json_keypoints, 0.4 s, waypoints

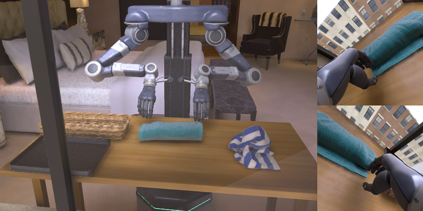R 369 -91 63, 22 0 -98, 98 1 22, 36, tips 15 21 124, 21 72 125, 4 72 125, -13 72 122, -28 75 109. L 370 134 63, 22 0 -98, -98 -1 -22, 36, tips 15 -21 124, 21 -72 125, 4 -72 125, -13 -72 121, -27 -74 109. Base. Camera 1648 150 617, -92 -14 -36, -15 99 -1
{"right": {"points": [343.2, -91.5, 180.0, 341.8, -91.5, 56.8, 396.5, -91.2, 68.9], "thumb": [15.1, 21.1, 124.1], "index": [20.9, 72.4, 124.9], "middle": [3.9, 71.8, 125.5], "ring": [-12.9, 72.0, 121.8], "little": [-27.7, 74.5, 108.9]}, "left": {"points": [344.4, 134.9, 180.2, 343.1, 134.1, 57.0, 397.5, 134.6, 69.0], "thumb": [15.2, -21.2, 124.2], "index": [20.9, -72.1, 125.0], "middle": [3.6, -71.8, 125.3], "ring": [-12.9, -72.4, 121.3], "little": [-27.4, -74.2, 108.9]}, "base": [0.0, 0.0, 0.000]}

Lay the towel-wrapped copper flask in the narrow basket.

{"right": {"points": [357.9, -74.4, 213.3, 348.4, -75.0, 90.4, 403.7, -74.6, 98.9], "thumb": [15.1, 21.3, 124.1], "index": [21.0, 72.8, 125.0], "middle": [3.8, 72.5, 125.3], "ring": [-12.5, 72.4, 122.1], "little": [-27.6, 74.7, 108.9]}, "left": {"points": [346.9, 186.4, 221.6, 339.5, 186.9, 98.6, 394.5, 184.4, 107.9], "index": [20.8, -72.5, 125.2], "middle": [3.7, -72.5, 125.3], "ring": [-12.8, -72.5, 121.2], "little": [-27.3, -74.6, 108.9]}}
